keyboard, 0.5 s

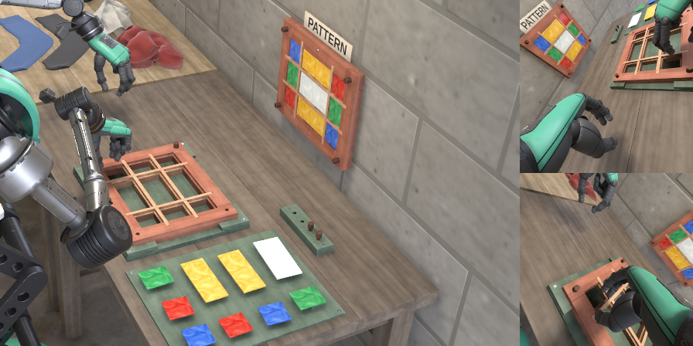R -272 1080 1595, 0 100 0, 56 0 83, 32, tips 15 24 125, 23 72 126, 6 69 126, -10 41 66, -22 40 59. L -295 1043 1856, 0 100 0, -96 0 29, 26, tips 15 -26 125, 24 -67 126, 7 -67 125, -10 -40 66, -22 -39 59. Base. Camera 1159, 4 57 82, 100 -7 0

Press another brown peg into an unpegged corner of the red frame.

R> d110 r1 s33 e7 x1
